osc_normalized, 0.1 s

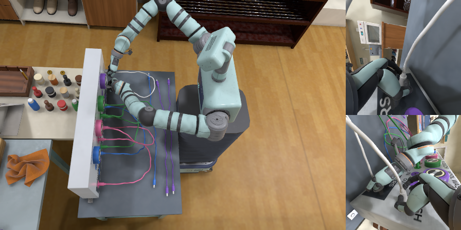R 589 -176 161, 57 0 -82, 1 100 0, 4, tips 16 27 90, 18 49 91, 6 38 52. L 591 -151 46, 58 0 -82, 0 100 0, 3, tips 17 -28 90, 16 -49 91, 5 -38 53. Base. Camera 413 653 1382, -13 -42 -90, -99 5 12

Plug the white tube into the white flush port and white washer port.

[0.000, 0.000, 0.000, 0.000, 0.000, 0.000, 1.00, 0.000, 0.000, 0.000, 0.000, 0.000, 0.000, 0.000, 0.000, 0.000, 0.000, 0.000, 0.000, 0.000, 0.000, 0.000, 1.00, 0.000, 0.000, 0.000, 0.000, 0.000, 0.000, 0.000, 0.000, 0.000, 0.000, 0.000, 0.000]
